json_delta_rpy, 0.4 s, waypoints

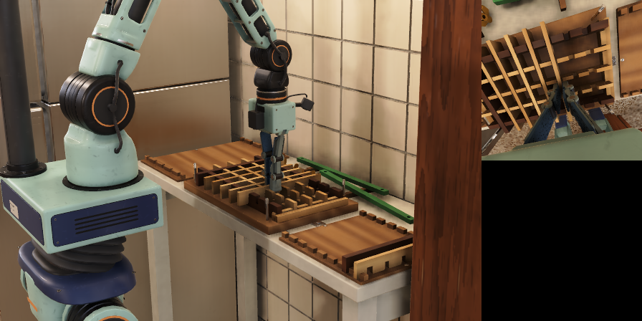R 426 23 54, 0 0 -100, 1 -100 0, 7. Base. Camera -465 -1295 590, 50 81 -29, 85 -53 -3

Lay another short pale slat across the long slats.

{"arm": {"position": {"x": 0.2, "y": 0.0, "z": -7.3}, "rotation": {"roll": 0.0, "pitch": -0.1, "yaw": 0.0}, "grip": 0.00}}
